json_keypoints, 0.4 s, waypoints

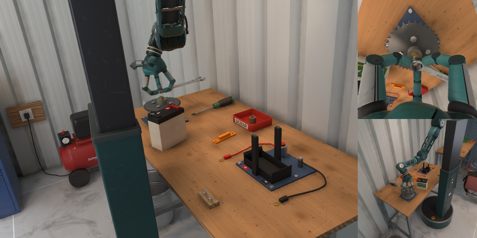R 99 451 123, 11 5 -99, 92 37 12, 26, tips 0 -22 135, 17 10 136, -19 11 136. Base. Camera -140 -801 573, 21 89 -41, 95 -28 -11
{"arm": {"points": [85.9, 444.7, 241.9, 78.3, 442.6, 120.0, 120.5, 459.7, 125.7], "thumb": [0.0, -22.0, 135.1], "index": [17.1, 9.9, 136.2], "middle": [-18.9, 10.9, 136.1]}, "base": [0.0, 0.0, 0.000]}

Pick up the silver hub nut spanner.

{"arm": {"points": [98.1, 449.3, 231.6, 86.8, 446.2, 111.1, 115.4, 458.6, 112.2], "thumb": [0.0, -5.4, 123.3], "index": [-6.9, -2.6, 115.2], "middle": [5.4, -3.2, 114.6]}}
